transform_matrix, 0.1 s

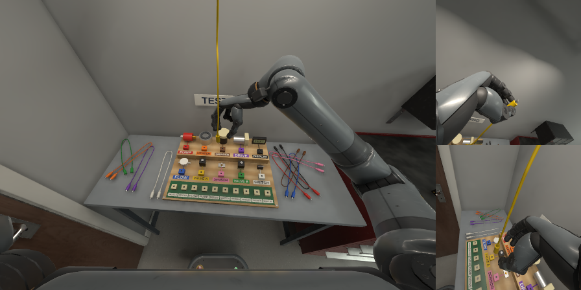R 471 -18 323, -26 25 -93, 70 72 0, 36, tips 17 21 123, 26 73 124, 6 73 125, -13 40 67. L 476 -12 828, 9 -93 -35, -99 -10 0, 7, tips 16 -34 123, 24 -58 125, 6 -57 124, -14 -43 57. Base. Head 0 49. Camera 129 0 640, 66 0 -75, 0 -100 0
right matrix: -0.667 0.697 -0.263 0.471 0.650 0.717 0.252 -0.018 0.364 -0.002 -0.931 0.323; gripper: 0.036; thumb: 0.017 0.021 0.123; index: 0.026 0.073 0.124; middle: 0.006 0.073 0.125; ring: -0.013 0.040 0.067
left matrix: 0.037 -0.995 0.094 0.476 -0.346 -0.101 -0.933 -0.012 0.937 0.002 -0.348 0.828; gripper: 0.007; thumb: 0.016 -0.034 0.123; index: 0.024 -0.058 0.125; middle: 0.006 -0.057 0.124; ring: -0.014 -0.043 0.057
base: 0.000 0.000 0.000
head: 0.000 0.849

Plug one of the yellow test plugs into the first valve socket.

right thumb: 0.017 0.020 0.123
left matrix: 0.037 -0.995 0.094 0.477 -0.347 -0.101 -0.932 -0.012 0.937 0.002 -0.349 0.828; gripper: 0.000; thumb: 0.019 -0.049 0.118; index: 0.023 -0.049 0.122; middle: 0.006 -0.049 0.121; ring: -0.013 -0.043 0.057
